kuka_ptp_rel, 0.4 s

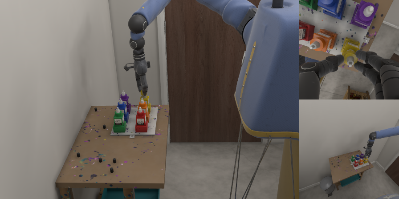R joints 120 51 -128 123 -70 10 -128, 612 -329 139, -5 0 -100, 26 -96 -1, 24, tips 0 -23 175, 15 24 177, -15 23 177. Torso joints 722. Base. Camera 413 1325 946, 9 -88 -46, -100 -7 -6

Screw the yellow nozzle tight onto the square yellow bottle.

PTP_REL {A1 -0.37, A2 0.28, A3 -0.15, A4 0.05, A5 0.28, A6 -0.43, A7 -0.54}
GRIP(9.3)
